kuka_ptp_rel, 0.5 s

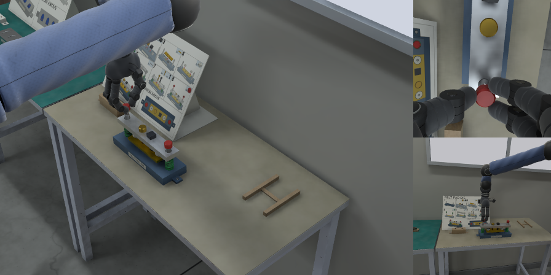R joints 98 30 -116 90 -68 6 -6, 830 -183 151, 0 -1 -100, -91 41 0, 13, tips 0 -18 177, 15 17 178, -15 18 178. Torso joints 810. Base. Camera -422 -1036 1221, 71 33 -63, 42 -91 0

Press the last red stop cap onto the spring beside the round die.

PTP_REL {A1 -0.85, A2 -0.18, A3 -0.12, A4 -0.43, A5 0.54, A6 -0.56, A7 -0.17}
GRIP(0.0)
